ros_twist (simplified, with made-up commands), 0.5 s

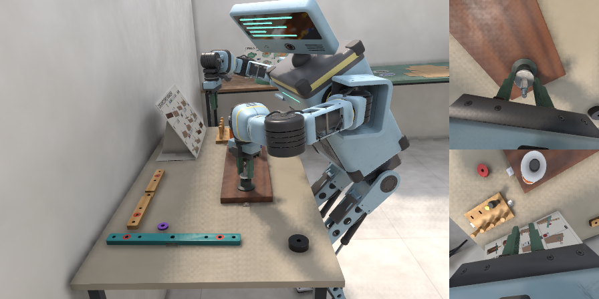R 411 -340 212, 0 1 -100, 50 87 1, 20. L 391 120 82, 0 0 -100, -51 86 0, 39. Base. Camera 640 1151 617, -16 -91 -38, -98 20 -7

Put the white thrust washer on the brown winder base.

right_twist: {linear: {x: 0.000, y: 0.000, z: 0.000}, angular: {x: 0.00, y: 0.00, z: 0.00}}
right_gripper: {position: 0.020}
left_twist: {linear: {x: -0.002, y: -0.001, z: -0.025}, angular: {x: 0.00, y: 0.00, z: 0.00}}
left_gripper: {position: 0.029}
cmd_vel: {linear: {x: 0.000, y: 0.000}, angular: {z: 0.000}}
